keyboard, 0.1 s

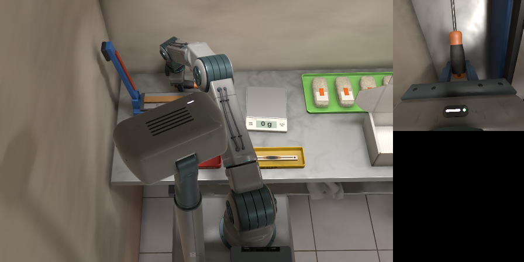R -104 1446 1139, 8 99 11, -7 11 -99, 32. Base. Camera 2315, -3 84 54, 100 3 0

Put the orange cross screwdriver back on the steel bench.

> a1 f2 j1 x3
